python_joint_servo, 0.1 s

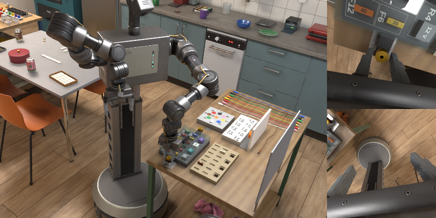R joints 139 26 -125 137 -52 22 -166, 378 -200 294, 0 0 -100, 0 -100 0, 110. L joints 84 1 -108 82 -71 -3 118, 500 22 33, 0 0 -100, 81 59 0, 34. Torso joints 832. Base. Camera 1618 -606 1169, -74 38 -55, 42 90 6
right.servo_j([2.421, 0.460, -2.190, 2.386, -0.911, 0.391, -2.892])
right.gripper.move(0.110)
left.servo_j([1.471, 0.018, -1.884, 1.438, -1.243, -0.059, 2.053])
left.gripper.move(0.034)
torso.move(0.832)
base.move(0.000, 0.000, 0.000)

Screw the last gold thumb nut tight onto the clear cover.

right.servo_j([2.420, 0.460, -2.191, 2.388, -0.911, 0.388, -2.892])
left.servo_j([1.461, 0.021, -1.870, 1.436, -1.257, -0.071, 2.527])
